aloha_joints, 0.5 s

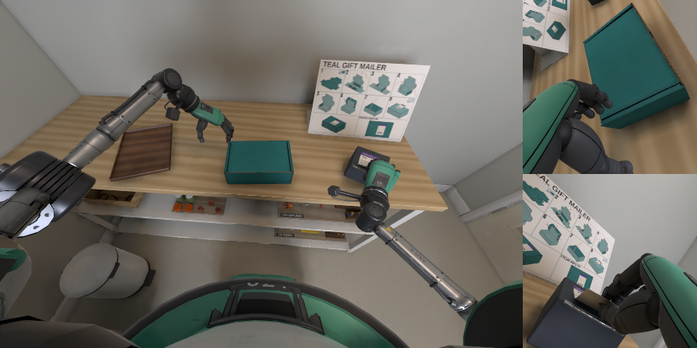R joints -11 42 -20 114 -59 -59 97, 482 -347 100, 68 -36 -64, 56 -31 76, 0, tips 15 41 123, 21 52 126, 4 53 124, -13 49 122, -27 49 110. L joints 59 36 -49 71 82 -79 -57, 566 189 134, 2 12 -99, -20 97 11, 74, tips 15 -2 124, 21 -92 125, 4 -91 125, -13 -92 122, -28 -93 108. Torso joints 313. Base. Head 2 50. Camera 102 3 560, 60 3 -80, 4 -100 0
[1.033, 0.628, -0.848, 1.243, 1.426, -1.373, -0.993, 0.78, 0.015, -0.002, 0.124, 0.021, -0.092, 0.125, 0.004, -0.091, 0.125, -0.013, -0.092, 0.122, -0.028, -0.093, 0.108, -0.190, 0.737, -0.353, 1.992, -1.022, -1.029, 1.694, 0.00, 0.015, 0.041, 0.123, 0.021, 0.052, 0.126, 0.004, 0.053, 0.124, -0.013, 0.049, 0.122, -0.027, 0.049, 0.110, 0.313, 0.000, 0.000, 0.000, 0.043, 0.873]

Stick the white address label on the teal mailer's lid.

[1.032, 0.628, -0.848, 1.243, 1.426, -1.373, -0.993, 0.77, 0.015, -0.002, 0.124, 0.022, -0.091, 0.126, 0.004, -0.091, 0.125, -0.013, -0.093, 0.122, -0.028, -0.093, 0.108, -0.119, 0.808, -0.287, 2.077, -0.822, -1.043, 1.547, 0.00, 0.016, 0.052, 0.119, 0.020, 0.042, 0.122, 0.004, 0.050, 0.123, -0.012, 0.046, 0.120, -0.027, 0.049, 0.110, 0.313, 0.000, 0.000, 0.000, 0.044, 0.872]
